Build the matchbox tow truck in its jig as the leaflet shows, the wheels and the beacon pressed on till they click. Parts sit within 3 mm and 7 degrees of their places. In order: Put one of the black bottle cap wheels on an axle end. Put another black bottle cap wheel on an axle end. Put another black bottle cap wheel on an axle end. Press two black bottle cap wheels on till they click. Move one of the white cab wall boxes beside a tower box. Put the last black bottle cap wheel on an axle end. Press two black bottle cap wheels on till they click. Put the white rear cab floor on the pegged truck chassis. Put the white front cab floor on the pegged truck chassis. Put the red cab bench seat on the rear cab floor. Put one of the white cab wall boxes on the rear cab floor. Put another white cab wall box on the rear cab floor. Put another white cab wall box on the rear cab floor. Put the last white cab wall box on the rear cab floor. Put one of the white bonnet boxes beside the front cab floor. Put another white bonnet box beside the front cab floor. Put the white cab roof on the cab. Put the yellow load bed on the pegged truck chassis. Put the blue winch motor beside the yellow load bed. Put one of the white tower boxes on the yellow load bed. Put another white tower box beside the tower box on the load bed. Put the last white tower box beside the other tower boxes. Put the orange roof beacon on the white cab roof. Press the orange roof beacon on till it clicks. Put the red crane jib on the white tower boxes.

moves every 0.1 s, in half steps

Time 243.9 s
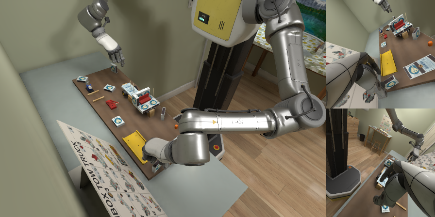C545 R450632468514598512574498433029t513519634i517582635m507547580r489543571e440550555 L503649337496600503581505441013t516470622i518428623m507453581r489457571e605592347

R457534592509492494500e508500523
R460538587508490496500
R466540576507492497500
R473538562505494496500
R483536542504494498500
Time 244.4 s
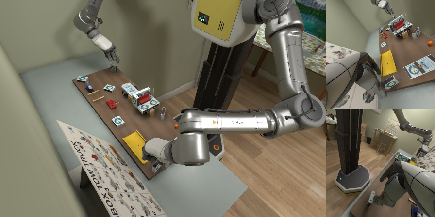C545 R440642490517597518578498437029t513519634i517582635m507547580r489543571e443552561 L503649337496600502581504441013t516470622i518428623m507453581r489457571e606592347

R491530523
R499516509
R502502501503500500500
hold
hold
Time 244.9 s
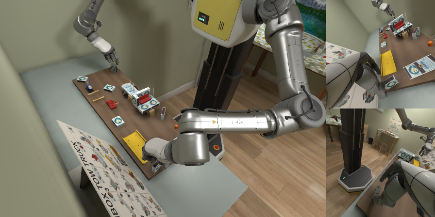C545 R438646492518596520579498439029t513519634i517582635m507547580r489543571e443554561 L503649337496600503581504441013t516470622i518428623m507453581r489457571e606592347

hold
hold
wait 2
R504516498499500502500
R504532498
R503532500
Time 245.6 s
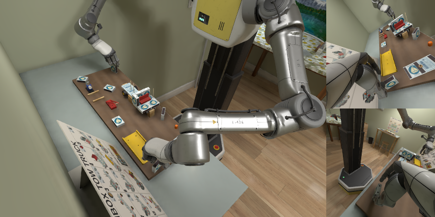C545 R438650492517596520579498439029t513519634i517582635m507547580r489543571e443556560 L503649337496600502581504441013t516470622i518428623m507453581r489457571e606592347

R502522501
R503512502
hold
R503498500
hold
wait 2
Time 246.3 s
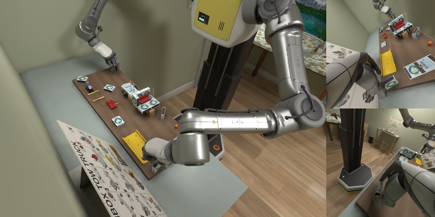C545 R438653492517597520579498439029t513519634i517582635m507547580r489543571e442558559 L503649337496600503581504441013t516470622i518428623m507453581r489457571e606592347

R502498501t501503500i500496500
Rt501504500i500495500
R502500501t501504500i500495500
Rt501504500i500495500
Ri500495500
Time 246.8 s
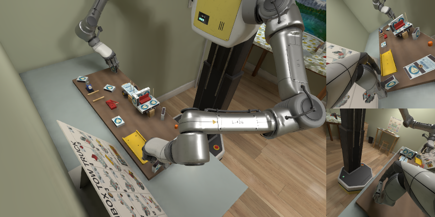C545 R438653492517597520579498439022t514524634i517576636m507547580r489543571e442559559 L503649337496600503581504441013t516470622i518428623m507453581r489457571e606592347

Rt501503500i500495500
Ri500497499
Rt501509498i501491497m500500498r500500498
Rt501516497i502485496m500500496r500500497
Rt501517496i502484496r500500497
Rt501517496m500500497r500500497
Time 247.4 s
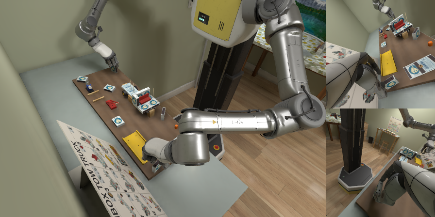C545 R438653492517597520579498439019t514525634i517573635m507547576r489543568e442559559 L503649337496600503581504441013t516470622i518428623m507453581r489457571e606592347

R502494501t501517496i501484496m500500497r500500497
R504478498t501517496m500500497r500500497
R506460495t501516496i502484496m500500497r500501497e497476500
R517442483500502500500t501516496m500500497r500501497e498466503
R529428469500506500500t501516496m500500497r500501497e497462500
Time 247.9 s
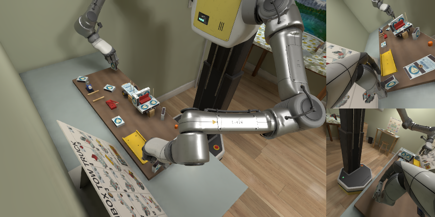C545 R440646490517597519579498438018t515526634i516573635m507548572r489544564e442554560 L503649337496600503581504441013t516470622i518428623m507453581r489457571e606592347

R542426454500508500500t501516496m500500497
R552432441500508500500t501516496m500501497r500501498
R558442433501508498500t501516496
R561450428501508498500t501516496r500501499
R565460426501508498500t501516496r499501499
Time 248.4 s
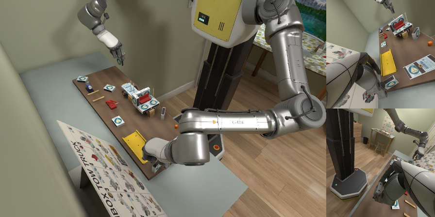C545 R453629474518596519574500433019t515526634i517573635m507549568r489546561e441547557 L503649337496600503581504441013t516470622i518428623m507453581r489457571e606592346

R569464424498508499500t500516496e484496454
R569468424498508499500t500516496r500501500
R567472423498510499500t500516496
R568478421498510499500t500516496
R568482421498508499500t500516496
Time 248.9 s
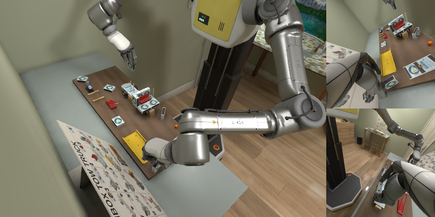C545 R471621453520596518568500427019t515526634i517573635m507549568r489547560e437547544 L503649337496600503581504441013t516470622i518428623m507453581r489457571e606592346

R568484421498508499500t500516496e486504426
R571488421498508499500t500516496
R570492419497508500500t500516496
R566496424497510500500t500516496
R558500436497508500500t500516496
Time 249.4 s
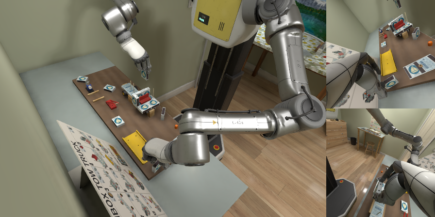C545 R489618431522596517563500422019t515526634i517573635m507549568r489547560e434549522 L503649337496600503581504441013t516470622i518428623m507453581r489457571e606592347

R549508449498506499500t500516496
R530518468t500516496
R513524485497502500500t500516496
R504516498t500516496e501506491
R500504503t500516496e501498496
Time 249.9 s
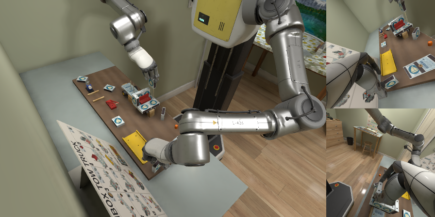C545 R496622423522596516561499421019t515526634i517573635m507549568r489547560e435553513 L503649337496600503581505441013t516470622i518428623m507453581r489457571e606592347

Rt500516496
R500500503t500516496
Rt500516496
Rt500516496
R500500503t500516496
R499500504t500516496
Rt500516496
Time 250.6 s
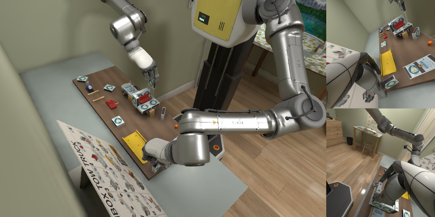C545 R496623423522596515561499421019t515526634i517573635m507549568r489547560e435553513 L503649337496600503581505441013t516470622i518428623m507453581r489457571e606592347

Rt500516496
Rt500516496
Rt500516496
R502498504499502502500t500516496
R507498505497502505500t499516496
R508498506497502505500t499516496
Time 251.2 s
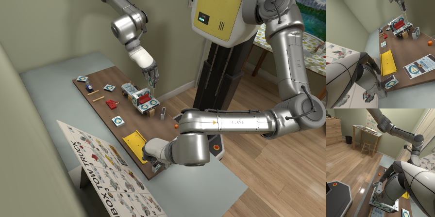C545 R496623423520597514560499420019t515526634i517573635m507549568r489547560e435553514 L503649337496600503581505441013t516470622i518428623m507453581r489457571e606592347

R505500503t499516496
R500502503t499516496
R500504503t499516496
R500504503t499516496
R502506504t499516496
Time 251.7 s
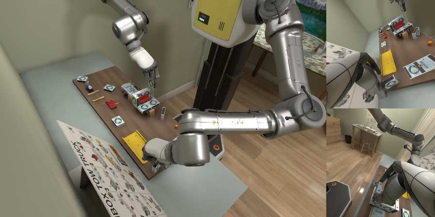C545 R496624423520597514560499420019t515526634i517573635m507549568r489547560e435554514 L503649337496600503581505441013t516470622i518428623m507453581r489457571e606592347

R502512504t499516496
R503522502t499516496
R502532501t499516496
R500538503t499516496
R499540504t499516496
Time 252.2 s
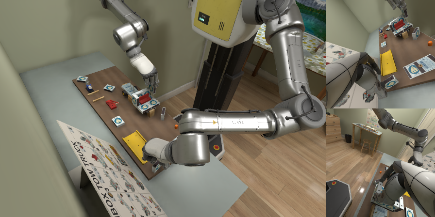C545 R496632424520597514560499420019t515526634i517573635m507549568r489547560e436558513 L503649337496600503581505441013t516470622i518428623m507453581r489457571e606592347

R500538503t499516496
R503530502t499516496
R502522504t499516496
R500512503t499516496
R500504503t499516496
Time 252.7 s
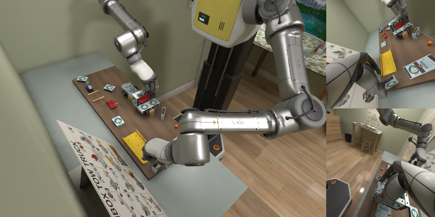C545 R496638423520597514560499420019t515526634i517573635m507549568r489547560e437563513 L503649337496600503581505441013t516470622i518428623m507453581r489457571e606592347

Rt499516496
Rt499516496
Rt499516496
Rt499511498i501489498
R500498503t500502500i500497500
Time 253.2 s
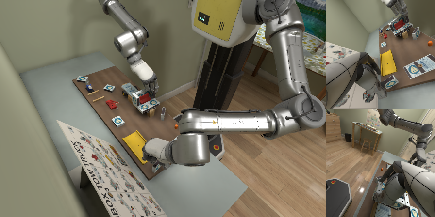C545 R496638424520597514560499420019t514526634i516574635m507549568r489547560e437563513 L503649337496600503581505441013t516470622i518428623m507453581r489457571e606592347

Rt500499500i500501500
hold
Rt500500499
R502498501t500499500i500501500
Rt499497500i500503500
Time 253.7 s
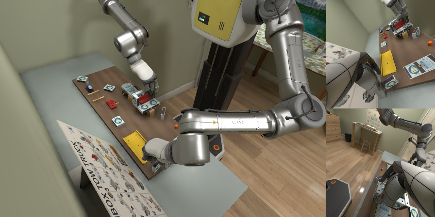C545 R496638423520597514560499420023t514523634i516576636m507549568r489547560e437563513 L503649337496600503581505441013t516470622i518428623m507453581r489457571e606592347

Rt499496500i500504500
R502494504t499498500i500504500m500499502r500499502
R502482504m500499506r500498506
R504466498499494502500m500500506r500497507
R513452485495480504500m500500507r500498507
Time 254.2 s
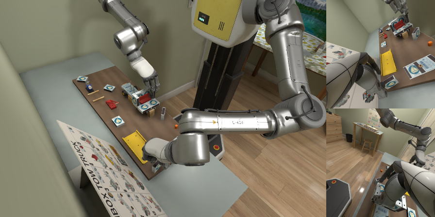C545 R497633423519597513562499422027t514520634i516580636m507548574r489544567e436561513 L503649337496600503581504441013t516470622i518428623m507453581r489457571e606592347

R529452469491466506500m500500506r500499505e504468439
R541480453489454509500m500499505
R548514443486448510500r500500502
R547540445485448507500
R539554456484448506500
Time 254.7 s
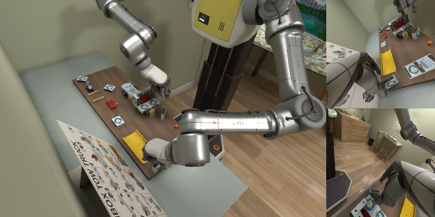C545 R507635409507599508590497456027t514520634i516581636m507547580r489544571e441562492 L503649337496600503581505441013t516470622i518428623m507453581r489457571e606592347

R529562469483450503500
R521560481484458501500
R511550491489470502500
R507536497493482503500e517520480
R502518501
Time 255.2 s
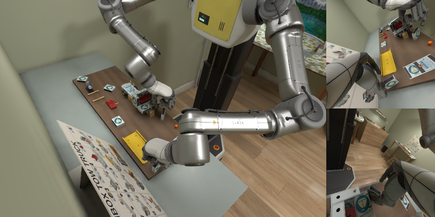C545 R511648404505600500599495485027t514520634i516581636m507547580r489544571e448573481 L503649337496600503581505441013t516470622i518428623m507453581r489457571e606592347

hold
hold
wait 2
R500500503t500502500i500497500
Rt501505500i500495500
R500500503i500495500
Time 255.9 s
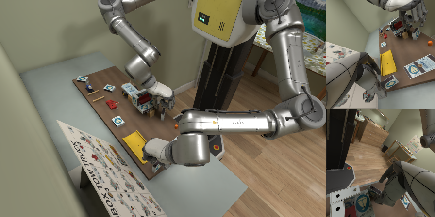C545 R511649404505600500599495485022t514523634i516577636m507547580r489544571e448573481 L503649337496600503581505441013t516470622i518428623m507453581r489457571e606592347

R500502503t501504500i500495500
R499516504t501503500i500495500
R499528504t501503501
R499530504t501503501
R502522504t500501500i500497500
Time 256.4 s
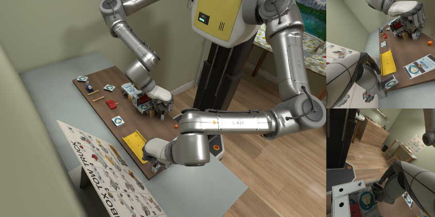C545 R510655405505600500599495485015t515528635i517572636m507547580r489544571e449576481 L503649337496600503581505441013t516470622i518428623m507453581r489457571e606592347

R502510504t500502500i499499500
hold
Ri500501500
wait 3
R502500501t501505500i500495500
R502500501498500499500t501506500i500494500
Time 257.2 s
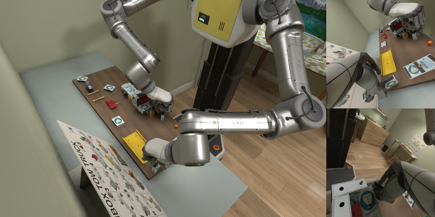C545 R510656404505600499599495485010t515532635i517569636m507547580r489544571e450577481 L503649337496600503581505441013t516470622i518428623m507453581r489457571e606592347

R502500501t501506500i500494500
Rt501505500i501494500
Rt501505500i501494500
Rt501503500i501493500
Rt501506498i501493498r500500499
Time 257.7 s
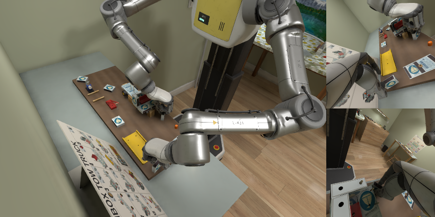C545 R511656404505600499599495485002t516537635i517563637m507547580r489544571e450578481 L503649337496600503581505441013t516470622i518428623m507453581r489457571e606592347

Rt501513495i502487494m500500497r500500497
Rt502519493i503483492
Rt502518493m500500496r500500497
Rt502518494m500500497r500500497
R500496503t502518494m500500497r500500497
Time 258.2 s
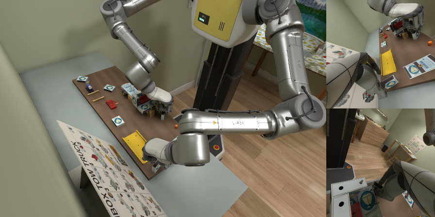C545 R511656404505600499599495485000t516538634i518562635m507547575r489544567e450578481 L503649337496600503581505441013t516470622i518428623m507453581r489457571e606592347

R500482503500502500500t502517494m500500497r500500497
R498466503500506500500t502518494m500500497r500501497
R490450503500522500500t502518494m500500497r500501497
R482438502500540500500t502518494m500500497r500501497e470456532
R472434502500548500500t502518494m500500497
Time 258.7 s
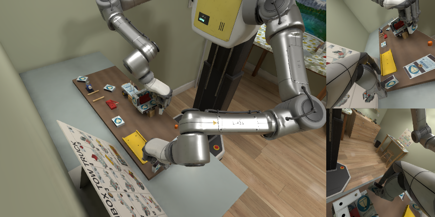C545 R508644404504600498593495464000t516538634i518562635m507547570r489545562e446571486 L503649337496600503581505441013t516470622i518428623m507453581r489457571e606592347

R463438501498550499500t502518494m500501497r500501498
R454446499498550499500t502518494
R444456499500550500500t502517494r500502499
R440472499500548500500t502517494
R445490498498542499500t502518494
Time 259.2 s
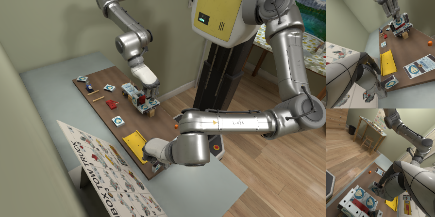C545 R493633403503600496568495427001t516538634i518562635m507548568r489547560e439564499 L503649337496600503581505441013t516470622i518428623m507453581r489457571e606592347

R464508499498526499500t502518494
R484520501t502518494
R498516503t502517494
Rt502517494
R500500503499500502500t502518494
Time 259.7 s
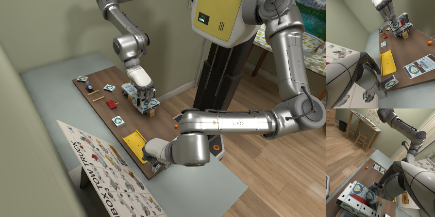C545 R490636403503600496563495422001t517538634i518562635m507548568r489547560e439567503 L503649337496600503581505441013t516470622i518428623m507453581r489457571e606592347

Rt502518494
Rt502518494
Rt502517494 L500500503
R502500501500504503500t502517494 L500514503
R502500501502508504500t502518494 L502530504
R502504501 L501536506
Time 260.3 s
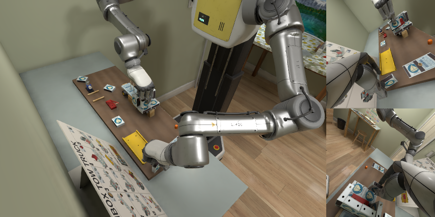C545 R490636402501600496560496420001t517538634i518562635m507548568r489547560e439568502 L503652337496600503581505441013t516470622i518428623m507453581r489457571e605594347

R500506503 L502534504
R500506503 L500524503
R500506503 L500516503
R500506503 L500508503
R502506504
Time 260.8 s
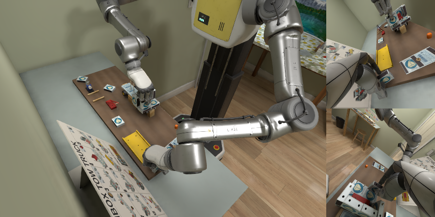C545 R490638402501600497560497420001t517538634i518562635m507548568r489547560e440569502 L503659337496600503581505441013t516470622i518428623m507453581r489457571e604597349

R502510504
R500514503
R500512503
R500510503
hold
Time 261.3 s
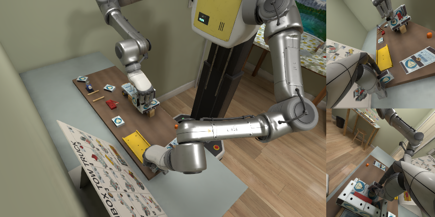C545 R490642402501600497560496420001t517538634i518562635m507548568r489547560e440572502 L503659337496600503581505441013t516470622i518428623m507453581r489457571e604597349

hold
hold
Rt502513496i502487496 L500498503501500498500t500498500i500501500
R500498503t501504499i501496499 Lt501495500i500505500
Rt500499500i500501500
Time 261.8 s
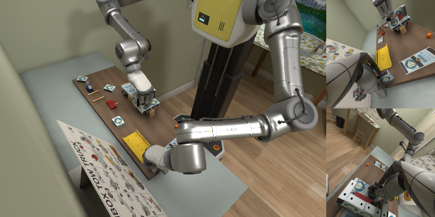C545 R490642402501600496560496420001t516538634i518563636m507548568r489547560e440572502 L503659337497600503581504441011t517469622i518430624m507453581r489457571e604597349

L500498503t501495500i501505500
Rt500499500 Lt501495500i501505500
Ri500500499 L500498503t501495500i501505500
Rt500497500i500503500 Lt501495500i500505500
R503496502t499493500i499508500m500500502r500499503 Lt500498499i500502499
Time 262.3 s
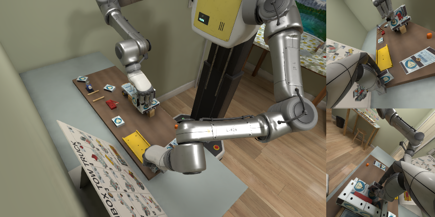C545 R490642402501600497560496420005t516535634i518565635m507548568r489547560e440572502 L503659337497600503581504441001t518462623i519436624m507453580r489457571e604597349

R503482502t499492500i499509500m500500505r500497507 Lt501494498i501506497m500500497r500500498
R500462503t499495500i499505500m500499504r500497507 Lt501490496i502510494r500500497
R497438505t500499500m499499507r500498507e488450499 Lt501489496i502511495m500500496r500500497
R489422509m499500505 L500494503t501488496i502511495m500500497r500500497
R463428525r500500503 L501478506t501488496m500500497r500500497
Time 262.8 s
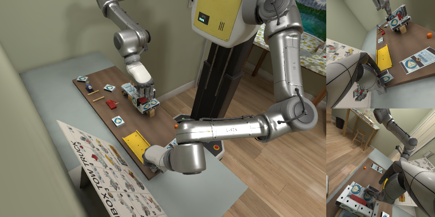C545 R489630403501600496560496420015t515529634i517573636m507547576r489543570e438563503 L503659337497600503581504441000t518461622i520437623m507453576r489457568e604596349

R434446544m500500502 L501458508498500499500t501488496m500500497r500500497
R415468555m500500503 L498436520498502499500t501489496m500500497r500499497
R407486559501500498500 L497420535500506500500t501489496m500500497r500499497
R405500558m500500502 L497412549500508500500t501489496m500500497r500499497
R406508556 L499414560500508500500t501489496m500500497
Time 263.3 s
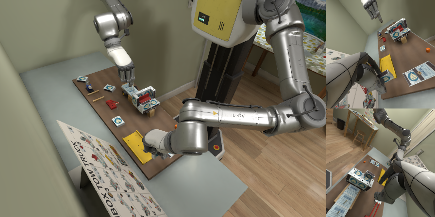C545 R467623416502600496560496420015t515529634i517573636m507547579r489544571e435552521 L502642344497600502579504439000t518461622i520437623m507453571r489455563e607590346

R408514557m500500501 L498420572501508498500t501489496m500499497r500499498
R408518557 L496426581503508500500t501489496
R409522556e503506534 L496434588503508500500
R410526554e504508530 L496440593503508500500t501489496m500499499r500499499
R410528554e504516522 L496448595501508498500
